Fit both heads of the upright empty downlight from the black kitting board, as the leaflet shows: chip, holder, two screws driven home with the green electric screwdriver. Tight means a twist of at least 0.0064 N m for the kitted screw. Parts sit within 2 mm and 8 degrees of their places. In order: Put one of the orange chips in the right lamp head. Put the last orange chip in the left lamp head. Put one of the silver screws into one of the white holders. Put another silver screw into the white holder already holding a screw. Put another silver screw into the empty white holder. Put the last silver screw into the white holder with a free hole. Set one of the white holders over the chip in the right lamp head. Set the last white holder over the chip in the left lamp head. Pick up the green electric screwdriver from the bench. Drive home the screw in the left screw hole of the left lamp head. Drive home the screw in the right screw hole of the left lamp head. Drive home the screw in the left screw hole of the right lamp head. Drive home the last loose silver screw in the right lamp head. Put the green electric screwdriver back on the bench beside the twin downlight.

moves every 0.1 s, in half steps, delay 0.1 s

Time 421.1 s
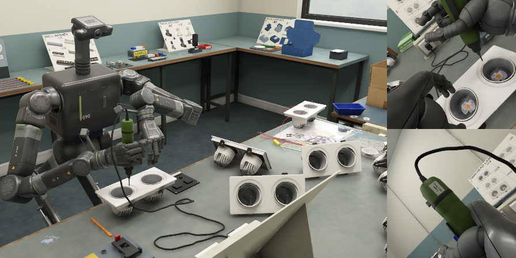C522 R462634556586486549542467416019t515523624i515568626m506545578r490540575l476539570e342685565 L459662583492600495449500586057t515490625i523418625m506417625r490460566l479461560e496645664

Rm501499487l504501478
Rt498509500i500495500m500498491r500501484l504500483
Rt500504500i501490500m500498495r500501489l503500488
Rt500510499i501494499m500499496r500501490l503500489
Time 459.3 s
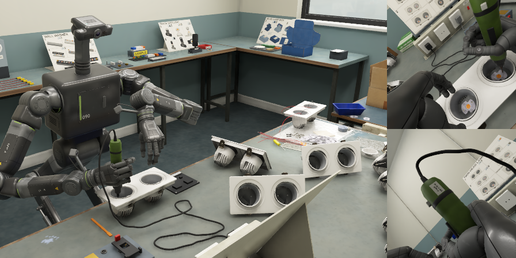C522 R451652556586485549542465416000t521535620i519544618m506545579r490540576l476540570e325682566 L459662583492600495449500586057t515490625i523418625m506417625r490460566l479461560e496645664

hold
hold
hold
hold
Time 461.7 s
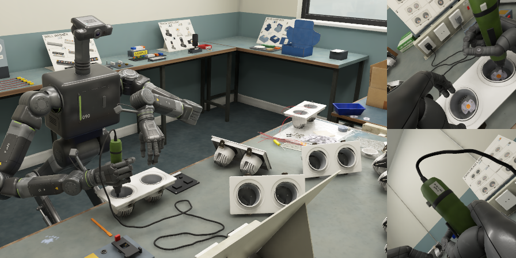C522 R451652556586485549542465416000t521535620i519544618m506545579r490540576l476540570e325682566 L459662583492600495449500586057t515490625i523418625m506417625r490460566l479461560e496645664

hold
hold
R501494502t500516495i501494496m500499497r500499496l502499497
R501490502t500504499i500499499m500499499r500500498l501499498
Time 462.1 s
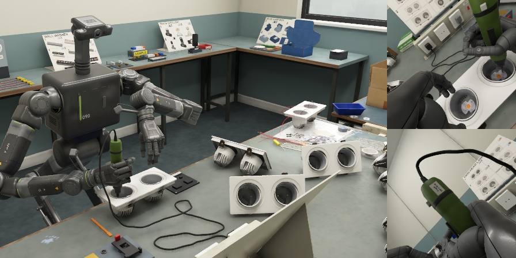C522 R451652556586485549542465416000t521535620i519544618m506545579r490540576l476540570e325682566 L459662583492600495449500586057t515490625i523418625m506417625r490460566l479461560e496645664

R499482503t500499500i500501500m500500499r500500499l500500499
R499472503i500502501r500500499l500500499
R499464504t499501500i500503501
R499460504t499502500i500503501
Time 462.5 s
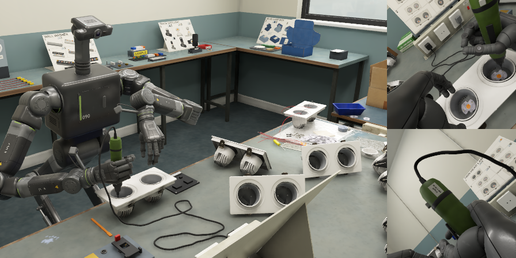C522 R451648556586485549542465416003t522528621i519546618m505546580r490540577l476540571e326682566 L459662583492600495449500586057t515490625i523418625m506417625r490460566l479461560e496645664

R499460504t496496502i499516505m500499497r501498496l501500496
R499460503t493489503i498530507r501498494l503498491
R501462502t491482503i497533506m501499496r501500489l503499489
R501460502t491478501i498526503m501498495r500500489l504499487
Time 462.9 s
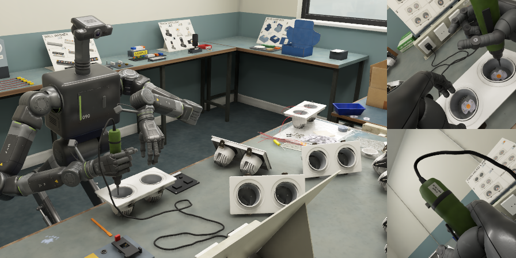C522 R451642556586484549542465416025t520517623i517568624m505546580r490540576l476540571e327682566 L459662583492600495449500586057t515490625i523418625m506417625r490460566l479461560e496645664

R501462502t492478499i499518501m501498495l504499488
R499462504t493487499i499511500m501498494r500500489l504501486
R499470504m501498493r500501488l504501484
R499476503t495501499r500501487l504501483
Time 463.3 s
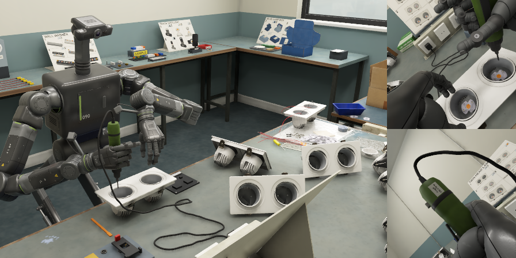C522 R451635556586484549542465416062t515491623i516592626m506545579r490539575l476540570e330683565 L459662583492600495449500586057t515490625i523418625m506417625r490460566l479461560e496645664

R499484503t496505500m500498492r500501486l505502482
Rt496507501r500502485l506502481
Rt496507501m500498491r500502484l506503481
Rt496507501r500502483l505503480
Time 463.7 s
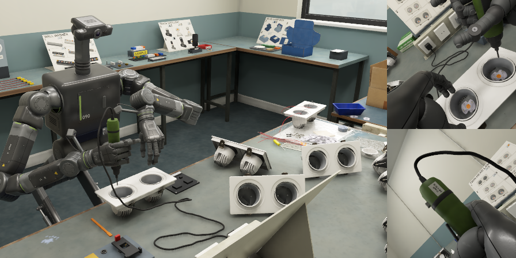C522 R451633556586484549541465416060t514494623i515593626m506544578r490539575l476539569e331683565 L459662583492600495449500586057t515490625i523418625m506417625r490460566l479461560e496645664

Rt497507501m501498490l505501481
Rt497506501r500502483l505501480
Rm501498489r500502482l504502480
Rt499504501i500496500m500499494r500502488l503500487
R501496502t500503501i500491500m500500496r500502490l503500490
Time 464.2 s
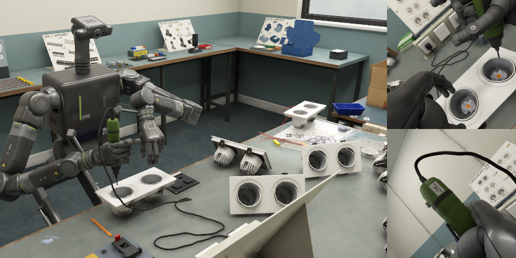C522 R451633556586484549541465416057t515497624i515593626m506544578r490538575l477539569e331683565 L459662583492600495449500586057t515490625i523418625m506417625r490460566l479461560e496645664

R503496501i500490500r500502491l502500490
R504496499i500490500
R506496498t498504501i500490500m500499496l502499490
R505496496i500489500
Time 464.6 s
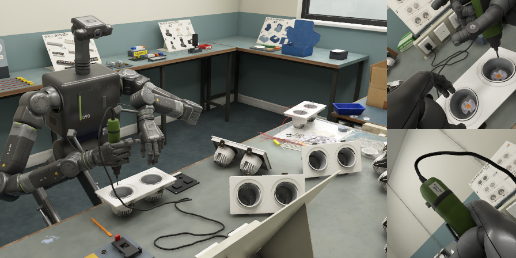C522 R451633555586484549541465416053t517495624i515582626m506544579r490539575l477540570e331683565 L459662583492600495449500586057t515490625i523418625m506417625r490460566l479461560e496645664

R505496496t498505501i500498500
R505496496t498516502i501493499
R505496496t498530501i502481495
R505496496t499544497i504468489
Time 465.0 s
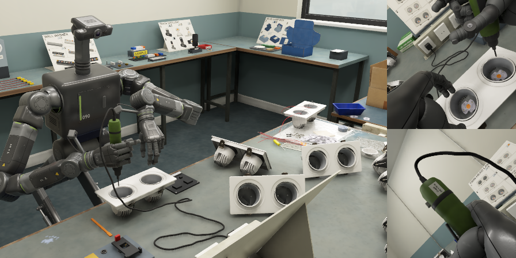C522 R453633554586484549542465416049t519495624i516574626m506544579r490539575l477540570e332682564 L459662583492600495449500586057t515490625i523418625m506417625r490460566l479461560e496645664

R505496496t499541495i503473489
R505498496i502487494
R505498496t498521497i500500501
R505496496t498513499i499506504
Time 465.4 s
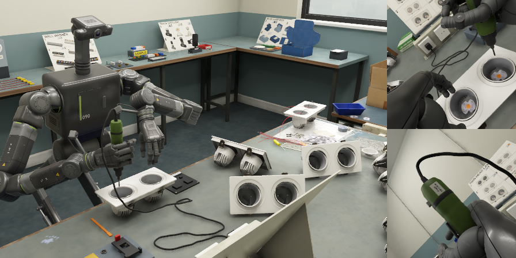C522 R454633553586484549541465416004t519525622i519543615m506545579r490539576l476540570e333681562 L459662583492600495449500586057t515490625i523418625m506417625r490460566l479461560e496645664

R504494499t498506501i499509505
R504496499t497498502i498512505
Rt497492502i498515504
R501496502t497493501i498515503
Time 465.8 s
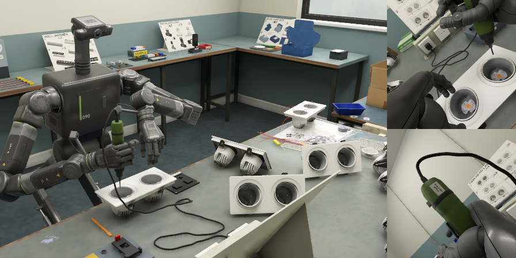C522 R455633552586484549541465416014t519520624i518552621m506545579r490539576l476540570e333680561 L459662583492600495449500586057t515490625i523418625m506417625r490460566l479461560e496645664

Rt496512500i498512504m501499497r500500492l502499491
Rt495519499i498506502m501499496r500501492l502499490
Rt495522499r500501490l502499489
Rt495521498m500499495r500501489l503499487
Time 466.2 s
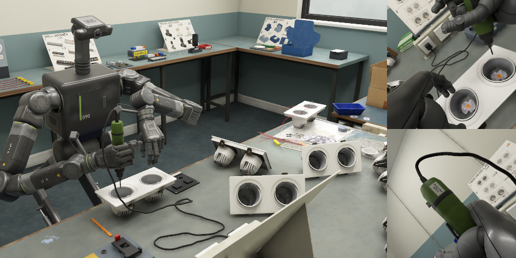C522 R455633552586484549541465416028t518514625i515569625m506545579r490539576l476540570e333680561 L459662583492600495449500586057t515490625i523418625m506417625r490460566l479461560e496645664

Rt495520498m500499494r500501488l503499486
Rt495520498m500499493r500502487l503500485
Rt496520498r500502486l503500484
Rt496511499m500498491r500503485l503500483
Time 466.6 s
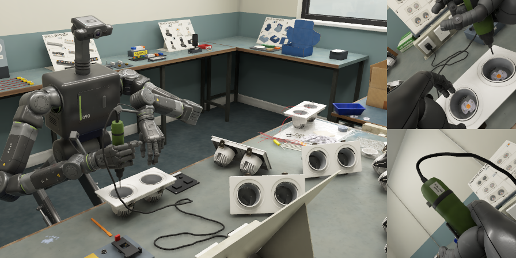C522 R455633552586484549541465416022t516520624i515568625m506545579r490539576l476540570e333680561 L459662583492600495449500586057t515490625i523418625m506417625r490460566l479461560e496645664

Rt498502500i500495500m500498494r500501489l503499488
Rt499500500i501490501m500498495r500501490l503499489
Rt499502500i501490500l503499490
Rt499512499i501498498r500501491
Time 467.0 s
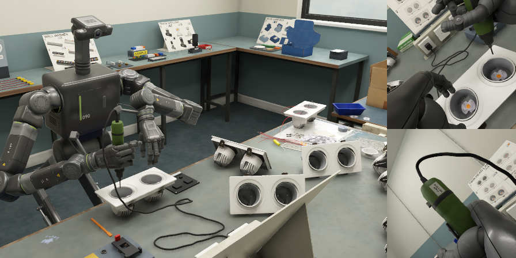C522 R455633552586484549541465416024t517515624i515564626m506545579r490539575l476540570e333680561 L459662583492600495449500586057t515490625i523418625m506417625r490460566l479461560e496645664

Rt499526496i502489494
Rt501539489i504478488
Rt501541486i504475486
Rt500532489i502486492
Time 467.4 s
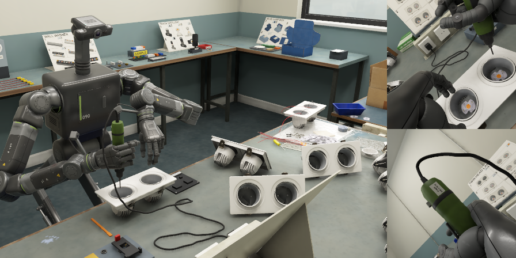C522 R455633552586484549541465416005t519527622i518549620m506545579r490540576l476540570e333680561 L459662583492600495449500586057t515490625i523418625m506417625r490460566l479461560e496645664

Rt499524492i501494497
Rt499524492
hold
hold
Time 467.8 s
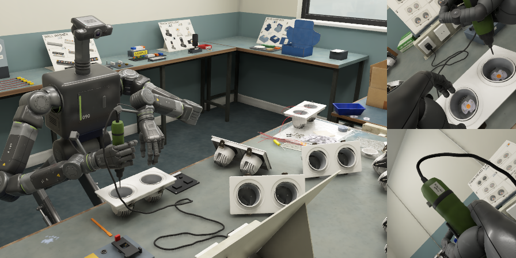C522 R455633552586484549541465416000t519534620i519543617m506545579r490540576l476540570e333680561 L459662583492600495449500586057t515490625i523418625m506417625r490460566l479461560e496645664

Rt500524491
hold
hold
hold
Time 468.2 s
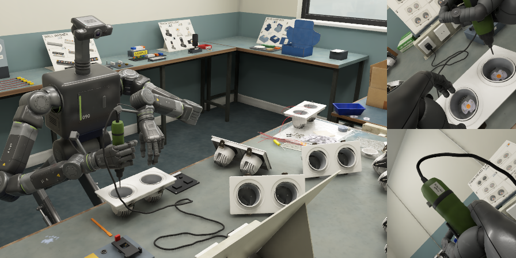C522 R455633552586484549541465416000t520534620i519544617m506545579r490540576l476540570e333680561 L459662583492600495449500586057t515490625i523418625m506417625r490460566l479461560e496645664

hold
hold
hold
hold
